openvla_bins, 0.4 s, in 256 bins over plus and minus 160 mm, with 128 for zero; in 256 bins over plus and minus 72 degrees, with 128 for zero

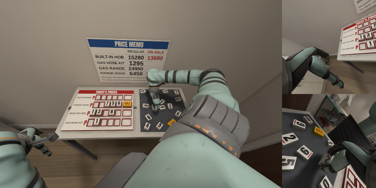R 92 84 692, -5 65 76, 17 75 -64, 35, tips 13 16 104, 18 64 105, 3 64 105. L -347 173 375, -5 65 75, 73 54 -42, 81, tips 13 10 103, 18 -89 104, 3 -90 105. Base. Head -47 47. Camera 631, 5 -65 -76

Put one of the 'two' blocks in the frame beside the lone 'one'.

62 136 105 128 131 131 66 127 122 130 128 132 129 128 130 129 128 128 128 128 128 128 255 128 128 128 128 128 128 128 128 128 128 128 128 128 128
